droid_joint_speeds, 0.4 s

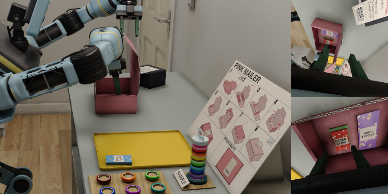R joints 149 14 -90 91 99 -93 80, 541 -18 79, 18 -3 -98, 5 100 -2, 58. L joints 152 32 -75 51 121 -108 -56, 620 226 251, -3 -54 -84, 100 -4 -1, 51. Torso joints 203. Base. Camera 330 -1576 599, 19 92 -33, 98 -19 5

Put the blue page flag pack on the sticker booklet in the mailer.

[0.12, 0.54, 0.09, 0.39, 0.15, -0.17, -0.09, 0.47, 0.00, 0.00, 0.00, 0.00, 0.00, 0.00, 0.00, 0.54, 0.000, 0.000, 0.000, 0.000]
